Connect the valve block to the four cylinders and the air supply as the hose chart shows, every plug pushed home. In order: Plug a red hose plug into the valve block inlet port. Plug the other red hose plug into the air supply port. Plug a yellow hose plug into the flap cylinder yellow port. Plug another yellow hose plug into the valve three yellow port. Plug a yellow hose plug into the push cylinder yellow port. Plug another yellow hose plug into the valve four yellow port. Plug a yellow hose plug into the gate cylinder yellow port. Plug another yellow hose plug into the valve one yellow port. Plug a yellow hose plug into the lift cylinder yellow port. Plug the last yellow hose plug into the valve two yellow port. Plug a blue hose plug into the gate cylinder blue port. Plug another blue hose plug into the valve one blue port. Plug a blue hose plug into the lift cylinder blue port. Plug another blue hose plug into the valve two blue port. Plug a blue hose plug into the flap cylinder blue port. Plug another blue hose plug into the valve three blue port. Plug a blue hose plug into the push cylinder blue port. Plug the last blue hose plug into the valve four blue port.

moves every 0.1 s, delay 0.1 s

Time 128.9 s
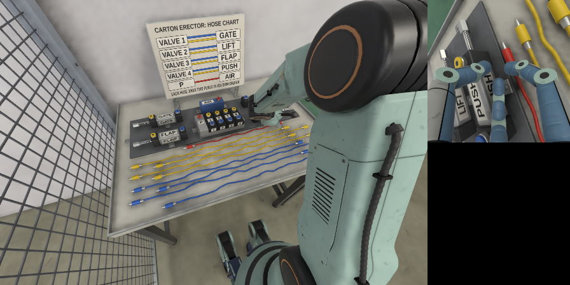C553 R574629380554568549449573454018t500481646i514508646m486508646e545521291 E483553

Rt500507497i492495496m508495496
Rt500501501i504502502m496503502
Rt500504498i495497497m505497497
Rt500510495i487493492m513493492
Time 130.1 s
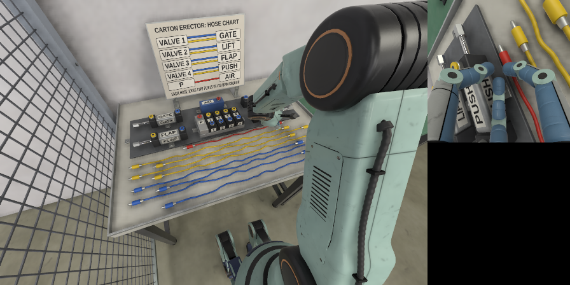C553 R575631380557568546447573457014t500484647i513507646m487507646e544522293 E483553

R502507499500504500500
R502506497500504500500
R503505496500505500500
R504504494500508500500m500505501
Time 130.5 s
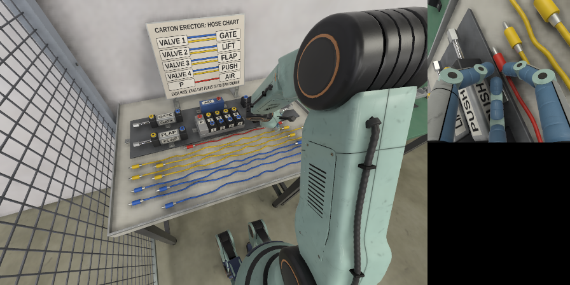C553 R576633379559568542444573461014t500484647i513507646m486503646e544524296 E483553

R504503493499509499500m500505501
R503502493499509499500m500506501
R503502493500509500500m500506501
R504502493500509500500m500506501
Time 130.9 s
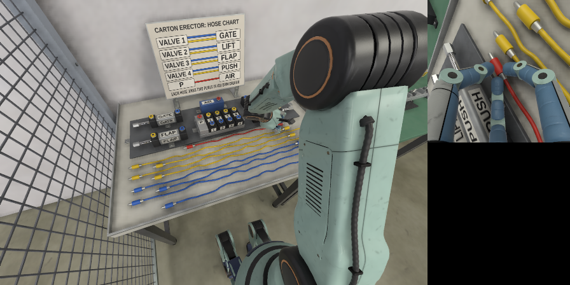C553 R578634376565568534440573468014t500484647i513507646m487506646e543525297 E483553

R504501493499509499500m500505501
R503502493499508500500
R502503495500506500500
R502504498500504500500i501501501
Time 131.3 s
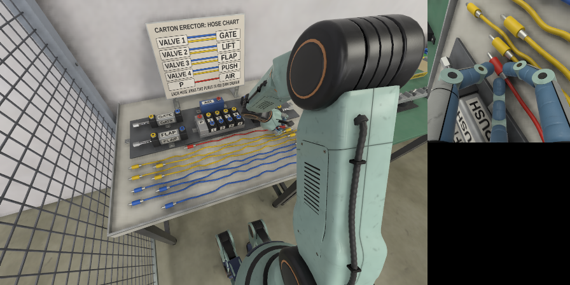C553 R579635373568568526436573476015t500484647i513507646m487510647e543526298 E483553

R501504501m500499500
R502505503
Rm499500501
Ri501504501
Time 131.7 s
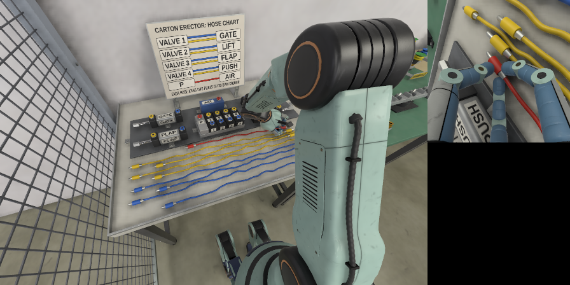C553 R580635373569568524436573477013t500484647i513505646m488507646e543527300 E483553

R501503501
Ri501505501
Rt500498500i491497498m499501501
Ri486495494m515492493
Ri484494492m515492492
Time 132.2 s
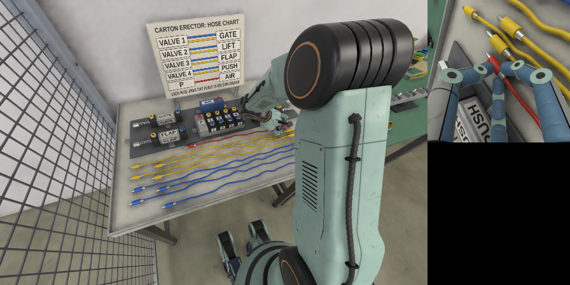C553 R580636373569568524436573477011t500483647i510503645m488506646e543528300 E483553

Ri481495488
Ri480498488
Ri481500489
Ri483501491
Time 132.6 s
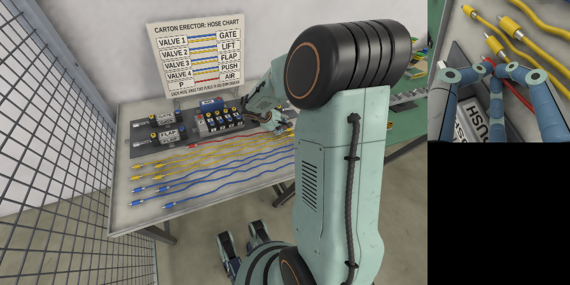C553 R580636373569568524436573477008t500482647i507499643m489502645e543528301 E483553

Rm515497493
hold
hold
R500495500
R500489500
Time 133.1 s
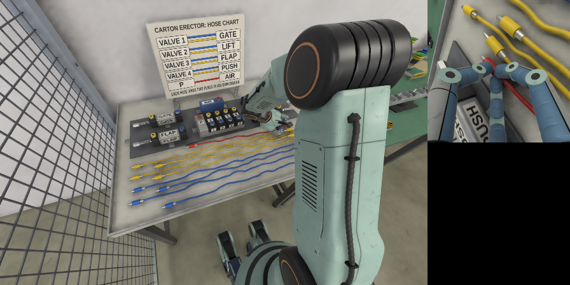C553 R580636373569568524436573477008t500482647i507499643m489502645e543528300 E483553

R497482500501501502500
R492475500502501506500
R484468501503502512500
R476462501504503517500
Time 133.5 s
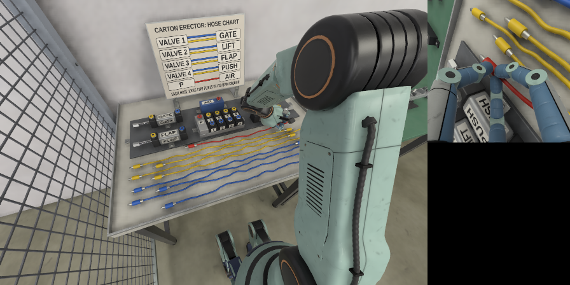C553 R578629373566571525433571479008t500482647i506499643m489502646e543524295 E483553

R470459501506503521500
R467458501507504525500
R463461501506505526500
R459468502505505527500
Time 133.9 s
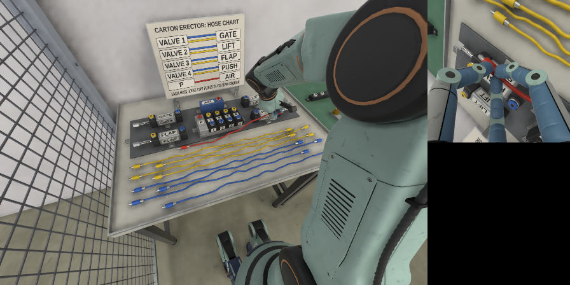C553 R565612374544585529414549488008t500482647i506499643m489502646e546515281 E483553

R454479503503505527500
R450488503502505527500
R448495502501505527500
R446497502500506528500
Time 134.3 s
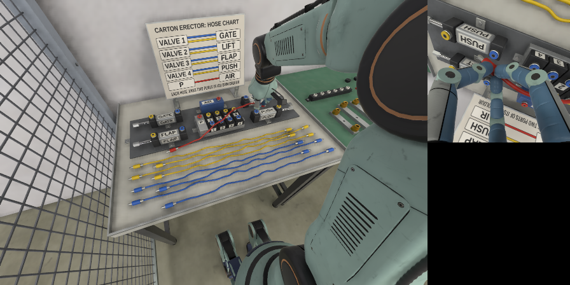C553 R545602375511594531401513497008t500482647i506499643m489503646e547512274 E483553

R446498502499506528500
R446499503498505527500
R445499503496505527500
R445500503494505528500
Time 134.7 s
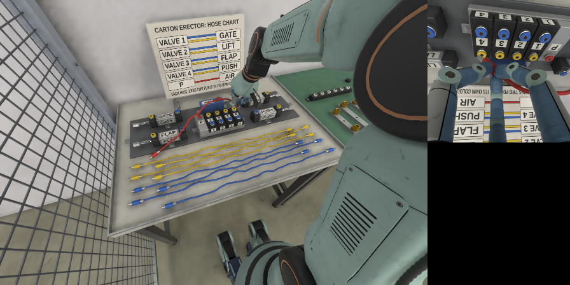C553 R520601375477592531404474506008t500482647i506499643m489503646e546513275 E483553

R447501503494504527500
R450503503495503524500
R458508503496503519500
R469513503497502514500
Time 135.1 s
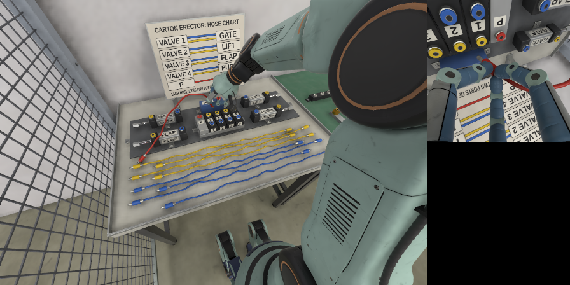C553 R496601376446580527420442516008t500482647i506499643m489503646e544515281 E483553

R480515502498501508500
R490513502
R496508501
R499503500500500501500
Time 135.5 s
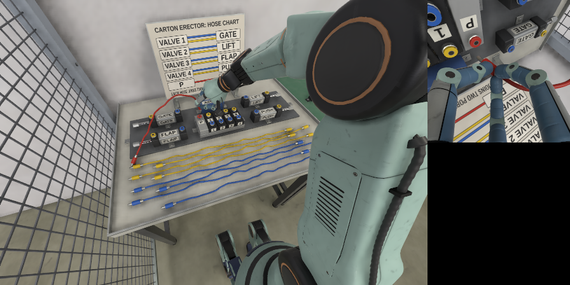C553 R487606377438574526429433519008t500482647i506499643m489503646e542518286 E483553

hold
hold
hold
hold
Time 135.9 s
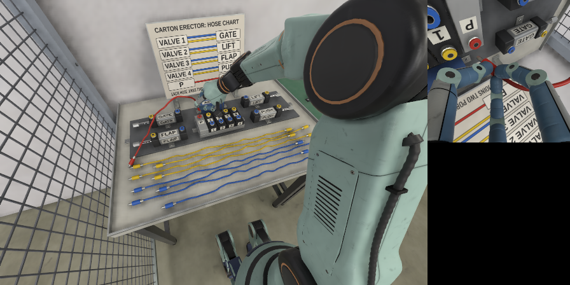C553 R486607378437573526429432519008t500482647i506499643m489503646e542519287 E483553

hold
hold
hold
hold
